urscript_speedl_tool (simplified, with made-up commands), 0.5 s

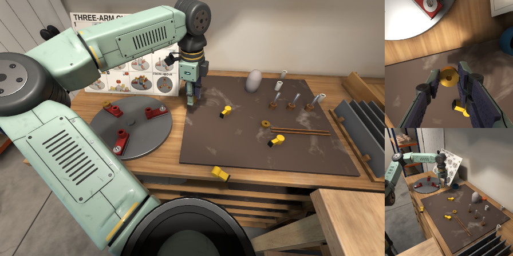R 0 384 453, 0 100 0, 32 0 95, 28. Camera 1338, 0 78 63, 100 0 0

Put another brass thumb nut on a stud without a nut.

speedl(in_tool([0.193, -0.046, 0.011, -0.01, 0.00, -1.00]), a=5)
rq_move(213)
